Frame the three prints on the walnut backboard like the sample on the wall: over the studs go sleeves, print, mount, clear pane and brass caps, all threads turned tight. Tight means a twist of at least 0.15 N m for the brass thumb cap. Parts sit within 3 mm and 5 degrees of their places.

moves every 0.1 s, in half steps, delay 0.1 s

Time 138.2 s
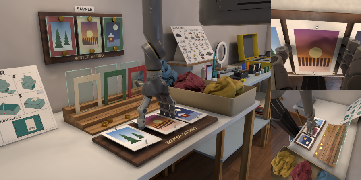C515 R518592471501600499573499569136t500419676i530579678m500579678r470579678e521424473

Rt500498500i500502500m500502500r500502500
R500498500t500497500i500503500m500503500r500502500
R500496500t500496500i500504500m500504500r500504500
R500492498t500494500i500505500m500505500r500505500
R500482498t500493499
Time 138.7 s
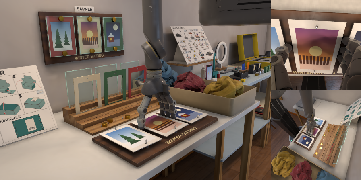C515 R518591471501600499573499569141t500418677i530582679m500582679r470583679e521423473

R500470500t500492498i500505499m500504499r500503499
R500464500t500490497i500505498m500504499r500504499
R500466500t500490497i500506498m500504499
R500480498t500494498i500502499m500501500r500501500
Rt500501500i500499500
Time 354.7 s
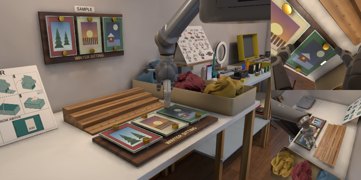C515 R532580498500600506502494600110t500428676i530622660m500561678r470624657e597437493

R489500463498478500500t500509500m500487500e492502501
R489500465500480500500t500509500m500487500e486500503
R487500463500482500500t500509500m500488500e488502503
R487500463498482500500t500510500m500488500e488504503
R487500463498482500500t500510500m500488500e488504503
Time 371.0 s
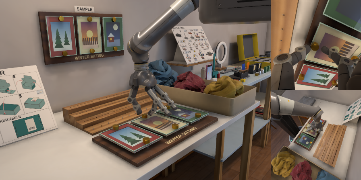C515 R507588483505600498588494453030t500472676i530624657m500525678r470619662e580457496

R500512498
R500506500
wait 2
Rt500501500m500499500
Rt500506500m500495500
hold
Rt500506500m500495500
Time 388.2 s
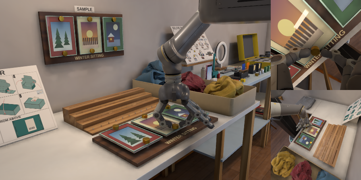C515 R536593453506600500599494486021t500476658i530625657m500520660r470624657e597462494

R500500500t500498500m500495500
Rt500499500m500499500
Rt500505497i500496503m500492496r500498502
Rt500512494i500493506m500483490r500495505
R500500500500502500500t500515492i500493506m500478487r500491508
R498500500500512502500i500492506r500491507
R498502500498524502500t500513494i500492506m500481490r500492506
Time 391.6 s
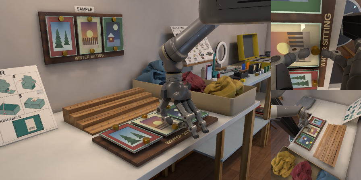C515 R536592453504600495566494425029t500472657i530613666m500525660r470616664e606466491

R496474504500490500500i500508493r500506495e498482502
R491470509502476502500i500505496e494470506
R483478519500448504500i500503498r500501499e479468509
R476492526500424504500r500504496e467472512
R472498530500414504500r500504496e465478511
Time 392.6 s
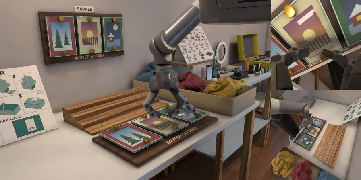C515 R525586464502600499595499530030t500472658i530625657m500526660r470621660e594454495

R472500530502412502500e473482506
R472500530502412502500r500503497e472488504
R472500530502414502500e476492502
R472498530504412502500e470486502
R474500530504412500500r500503497e450466502
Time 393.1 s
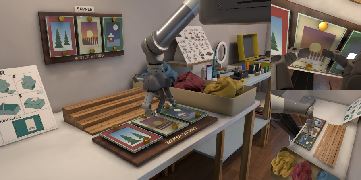C515 R516586473499600501540499592030t500472658i530625657m500526660r470620661e586450496

R472500530504414500500e450462502
R470498530504414500500r500503497e468478502
R474500530504414498500r500503497e476496500
R478504526504422500500r500503497e484500501
R483514519504444500500r500503497e488510501
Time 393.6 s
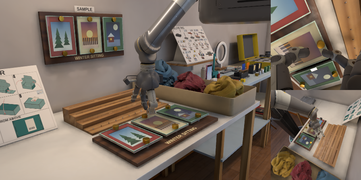C515 R509586481497600504458496591030t500472658i530625657m500526660r470618663e576445496

R489522511504468500500r500503497e490520501
R496526504502486500500e494524502
R500522502r500505496e500518502
R500518498r500506495
R500510500
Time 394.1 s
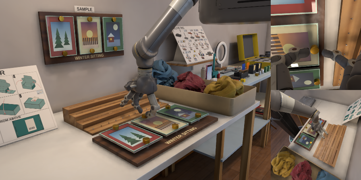C515 R507592483497600505439494579030t500472658i530625657m500526660r470617664e574451496

Rr500505496
Rr500505496
Rr500505496
Rr500503497
Rt500505500m500495500
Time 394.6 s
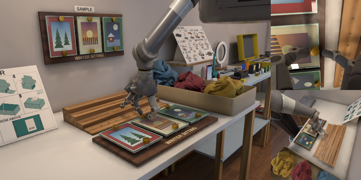C515 R507593483496600505439494579030t500472658i530625657m500526660r470623659e574451497

hold
Rm500495500
Rt500499500m500495500
Rm500495500
Rm500495500
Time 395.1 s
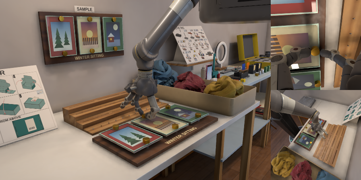C515 R507593483496600505439494579022t500475659i530625657m500520660r470624657e574451497

Rt500505498i500499501m500494497r500498502
Rt500511495i500496504m500486492r500493506
Rt500516491i500492507m500479486
Rt500515492i500491507r500492506
R500500500500504500500t500516492i500492506m500478487r500492506
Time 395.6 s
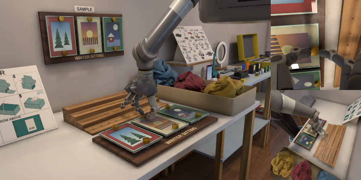C515 R507593483496600505439494579018t500476657i530620662m500517659r470619662e574451497

R500500500500514500500i500492506r500492506
R500500500500526500500i500492505r500492505
R500502500500532500500i500492505r500492505e502508500
R500502500500534500500i500493504m500477487r500492505
R500502502500536500500i500493504r500492505
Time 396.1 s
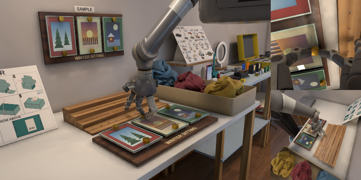C515 R507593483497600506457494590016t500477657i530607670m500517659r470607670e573451497

R502504502500532500500i500493504r500492504
R502504502500518500500
Ri500496502r500496502
Ri500497501r500496502
hold
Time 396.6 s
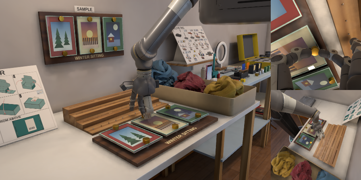C515 R507592483498600506473494596016t500477657i530597675m500517659r470596676e573451496

Rt500509496m500486493r500499500
Rt500502499i500502500m500497499r500502499
R502502502t500499500i500502499m500501500
R502500502t500497500m500503500
Rt500496500m500504500
Rt500494500i500505497m500508500r500505497
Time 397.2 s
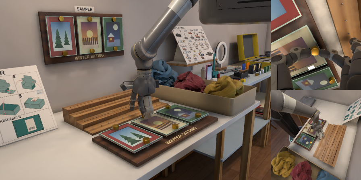C515 R507592483498600506473494596020t500475657i530599675m500519659r470597675e573451496

Rt500494500i500514492r500516491
Rt500497501i500516490r500519489
Rt500500501i500516489m500502501r500518488
R500496498i500513490r500512491e508500501
R500490498i500510492r500508493e510494501
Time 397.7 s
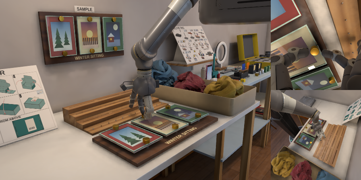C515 R507592483498600506473494596031t500471658i530618662m500525660r470619662e573451496

R504482502t500501500r500505495e506488498
R511472511500496500500e514476497
R524470524500492500500r500505496e530472496
R547482546500488500500i500501499r500505496e550474496
R566496561498482500500e563484495
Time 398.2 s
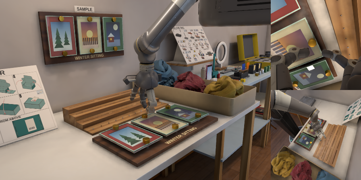C515 R513586489498600506468494594030t500472658i530624657m500525660r470622660e581445496

R573498570498480500500r500503497e571488491
R573500570500480500500e569492489
R573502568500480500500e559496488
R564504561500484500500e549502490
R545516541500488500500e537514493
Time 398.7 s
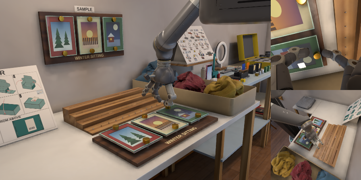C515 R532586508497600505451495587030t500472658i530624657m500525660r470625657e598443493

R526524522502492500500
R509526509
R500522502
R500516500
R500508500
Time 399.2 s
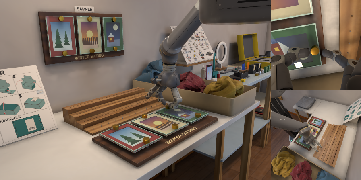C515 R536593511497600505448494585030t500472658i530624657m500525660r470625657e600448493

R500504500
hold
hold
Rt500503500m500497500
Rt500505500m500495500
Rm500495500
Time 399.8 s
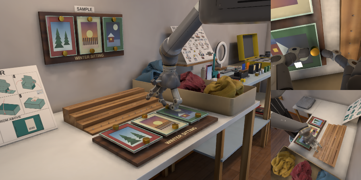C515 R536593511497600505448494585026t500474658i530624657m500523660r470625657e600448493

Rt500499500m500495500
Rm500495500
Rm500495500
Rt500502499m500497498r500499501
Rt500509496i500495504m500489493r500495505
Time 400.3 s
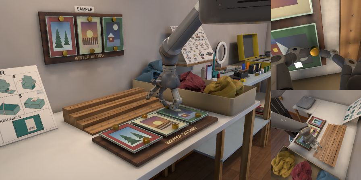C515 R535593511497600505448494585022t500473658i530624657m500518661r470625657e600448493

Rt500514493i500493506m500481488r500493506
Rt500515492i500492506m500479487r500493506
Rt500515493i500492506m500478488r500492506
R500500500500510500500t500515493i500492506r500492506
R500500500500522500500i500492505r500492506
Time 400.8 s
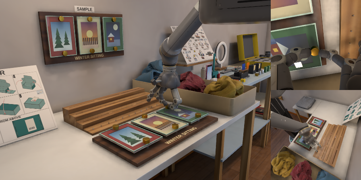C515 R536593511497600505450494587017t500476657i530614665m500517659r470614665e600448493

R500500500500530500500i500492505r500492505e494504502
R500502500500534500500t500515492i500492505r500492505
R500502500500536500500i500492505r500493504
R502502500500536500500i500492504r500493504
R502502500500526500500i500491504r500494503
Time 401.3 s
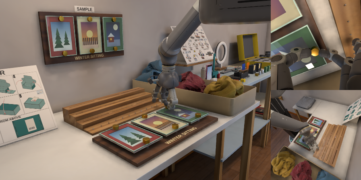C515 R535593511499600506479494598017t500477657i530602673m500517659r470603672e598447494

Ri500493504r500495503
hold
Rr500497501
R502504500500502500500
R504504500500514500500e502506500
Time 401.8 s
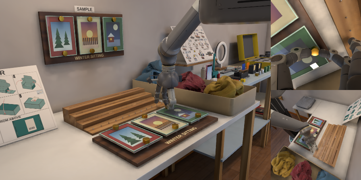C515 R535593511499600506483494598017t500477657i530595676m500517659r470597676e597447494

R504504500500528500500r500498501
R506504500500536500500
R506504500500538500500e500504500
R506504500500526500500
hold
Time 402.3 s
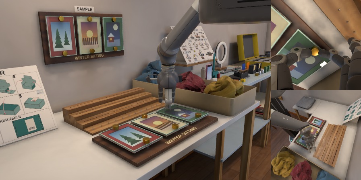C515 R536592511500600506510494599016t500477657i530595676m500517659r470595676e597447494

hold
Rt500512494m500481489
R504502500t500505498m500491496
Rt500499500m500500501
R504500500t500498500m500502500
Rt500497500m500504500
Rt500495500m500505500
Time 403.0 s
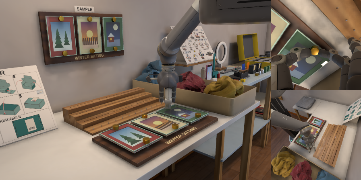C515 R536592511501600506511494599019t500476657i530595676m500518659r470595676e597447494

Rt500494501i500512493m500507500r500512493
R500500500i500517491r500517491
Rt500499501i500521487m500504501r500523485
Rt500501500i500516489r500517488
R500498500i500511491r500512490
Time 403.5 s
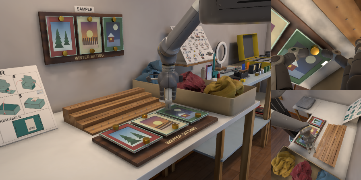C515 R536592511501600506511494599031t500471658i530615665m500525660r470616664e597447494

Ri500509493r500508494
hold
hold
R500492500t500495500i500501499m500506500
R500482500t500489504m500514507
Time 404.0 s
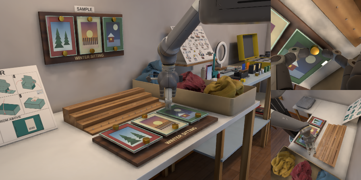C515 R536591511501600506511494599031t500472658i530624657m500526660r470624658e597446494

R500460498t500487509m500514509
R498440494m500510507r500501499e509450491
R495426488t500494505e511440487
R492420477e505436484
R488416469t500498501e501428480
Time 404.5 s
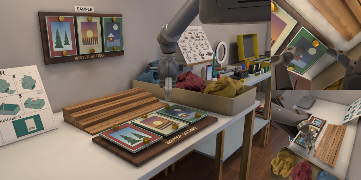C515 R535574508500600507511493599058t500458667i530625657m500540669r470623658e599431491

R487416463t500500499e502426476
R487420463e498432476
R487430465t500500499e496438476
R490448475e495454480
R493468485e499474488
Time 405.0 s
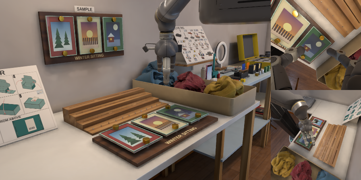C515 R532554499500600507511493599059t500458666i530625657m500540669r470623658e599413484

R496486494
R500498498498500500500
hold
hold
hold
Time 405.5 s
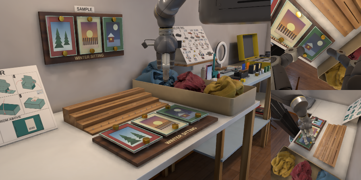C515 R532552498501600506511494599059t500457667i530625657m500540669r470623658e599412483

hold
hold
hold
hold
hold
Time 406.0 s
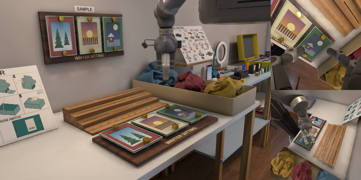C515 R532552498501600506511494599059t500457667i530625657m500540669r470623658e599412483

hold
hold
hold
hold
hold
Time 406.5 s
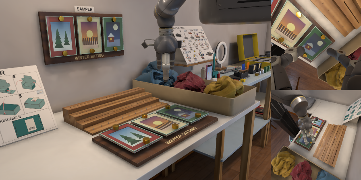C515 R532552498501600506511494599059t500457667i530625657m500540669r470623658e599412483

done
